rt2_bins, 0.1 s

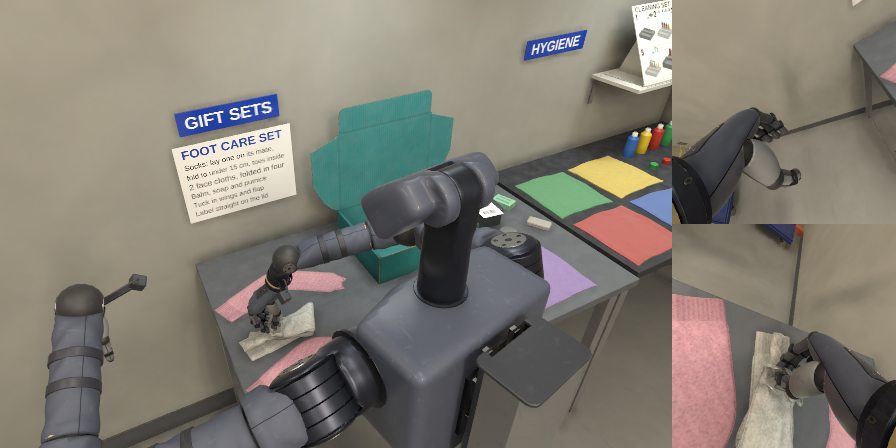R 541 59 850, -11 -18 -98, 49 84 -21, 1, tips 17 43 122, 21 60 125, 4 59 124, -12 54 122, -28 57 109. L 529 437 1069, 0 0 -100, -99 -11 0, 60, tips 15 -10 124, 21 -84 126, 4 -85 125, -13 -85 122, -28 -87 109. Base. Camera -282 430 1809, 66 -48 -58, -61 -79 -3

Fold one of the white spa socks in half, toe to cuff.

0 128 128 128 128 128 128 255 128 128 128 128 128 128 128 128 128 128 128 128 128 128 128 128 128 128 128 128 128 95 128 128 128 128 128 128 128 128 128 128 128 128 128 128 128 128 128 128
